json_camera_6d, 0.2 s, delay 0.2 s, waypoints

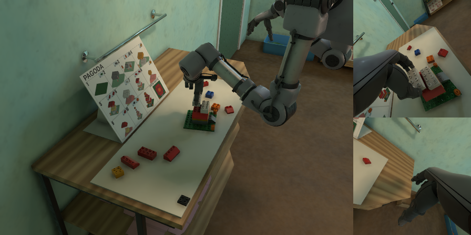R 403 -396 1542, 6 76 65, -77 -38 51, 96, tips 15 -12 123, 26 105 124, 5 106 125, -16 106 122, -40 102 103. L 84 -82 1296, 0 81 59, -17 58 -80, 57, tips 15 -11 124, 24 -83 125, 5 -83 125, -12 -43 55, -28 -40 51. Base. Camera 1583, 0 -81 -59
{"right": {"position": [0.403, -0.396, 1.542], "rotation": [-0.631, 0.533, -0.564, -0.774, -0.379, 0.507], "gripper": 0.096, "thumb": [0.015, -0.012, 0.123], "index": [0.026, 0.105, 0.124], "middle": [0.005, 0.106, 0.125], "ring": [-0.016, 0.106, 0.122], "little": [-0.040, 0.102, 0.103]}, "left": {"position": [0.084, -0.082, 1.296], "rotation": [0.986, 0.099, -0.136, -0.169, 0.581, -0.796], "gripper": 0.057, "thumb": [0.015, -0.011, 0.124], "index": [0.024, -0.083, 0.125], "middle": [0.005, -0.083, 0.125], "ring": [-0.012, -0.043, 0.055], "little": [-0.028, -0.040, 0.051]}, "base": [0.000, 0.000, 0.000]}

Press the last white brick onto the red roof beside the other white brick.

{"right": {"position": [0.403, -0.396, 1.542], "rotation": [-0.627, 0.535, -0.566, -0.777, -0.374, 0.507], "gripper": 0.096, "thumb": [0.015, -0.012, 0.123], "index": [0.026, 0.105, 0.124], "middle": [0.005, 0.106, 0.125], "ring": [-0.016, 0.106, 0.122], "little": [-0.040, 0.102, 0.103]}, "left": {"position": [0.086, -0.063, 1.307], "rotation": [0.986, 0.099, -0.136, -0.169, 0.581, -0.796], "gripper": 0.043, "thumb": [0.019, -0.046, 0.116], "index": [0.022, -0.064, 0.123], "middle": [0.005, -0.066, 0.122], "ring": [-0.012, -0.043, 0.055], "little": [-0.028, -0.040, 0.051]}, "base": [0.000, 0.000, 0.000]}
